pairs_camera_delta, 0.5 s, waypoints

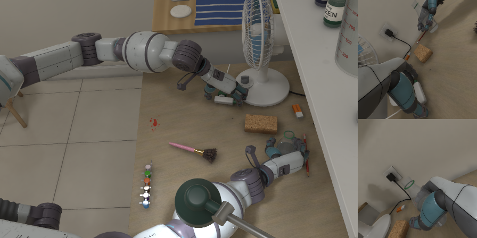R 340 76 1247, 16 -45 88, 99 6 -15, 48, tips 22 20 154, 30 87 154, 6 89 155. L 168 -76 1439, 17 42 89, -95 -16 26, 96, tips 22 0 154, 30 -116 155, 6 -116 154. Camera 1062, -7 -67 -74

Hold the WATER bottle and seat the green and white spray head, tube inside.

R: position x=+0 y=+1 z=-1 grip=-19 thumb thumb_x=+0 thumb_y=+11 thumb_z=+0 index index_x=+0 index_y=-10 index_z=+0 middle middle_x=+0 middle_y=-10 middle_z=+0 | L: position x=+0 y=+0 z=+0 rotation rx=+0.0 ry=+0.0 rz=+0.0 grip=+1 index index_x=+0 index_y=+0 index_z=+0 middle middle_x=+0 middle_y=+0 middle_z=+0
